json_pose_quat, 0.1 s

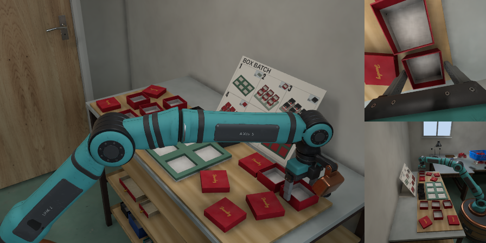R 976 -268 46, 0 0 -100, 99 15 0, 93. Camera 348 -932 780, 30 81 -50, 94 -34 0
{"arm": {"position": [0.976, -0.268, 0.046], "rotation": [0.001, -0.653, -0.757, 0.000], "gripper": 0.093}}

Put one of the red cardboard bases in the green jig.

{"arm": {"gripper": 0.080}}
